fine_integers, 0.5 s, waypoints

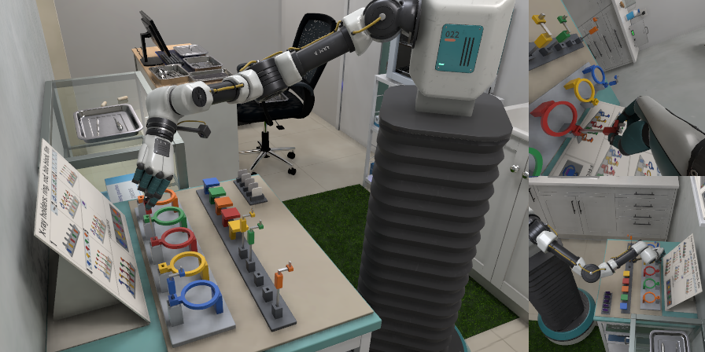R 521 -590 183, 34 -35 -87, 77 63 4, 1, tips 16 36 124, 16 59 125, 7 45 63, -10 42 56, -22 41 51. Base. Camera 1221 -101 686, -84 -27 -48, -30 95 -1
52080,-59048,18288,11485,23956,-2412,85,1552,3620,12418,1582,5915,12518,681,4495,6350,-1024,4177,5594,-2167,4105,5116,0,0,0

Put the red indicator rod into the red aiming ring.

52093,-59102,17158,11486,23946,-2423,32,1676,4719,12092,1754,4809,12156,678,4494,6336,-1002,4170,5648,-2113,4087,5160,3,4,1
